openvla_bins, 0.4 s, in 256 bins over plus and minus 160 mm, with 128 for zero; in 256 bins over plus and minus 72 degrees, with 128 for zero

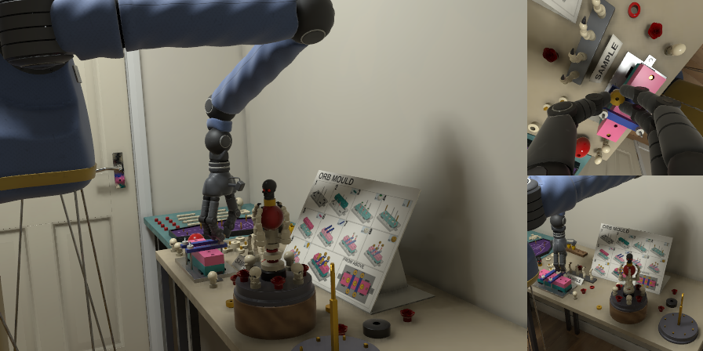R -120 164 1607, 2 99 13, -65 12 -75, 13, tips 0 -18 176, 15 17 177, -15 17 178. Base. Camera 505, -5 -99 -15

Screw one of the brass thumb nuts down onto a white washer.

129 128 127 131 202 140 0 128 128 128 128 128 128 128 128 128 128 128 128
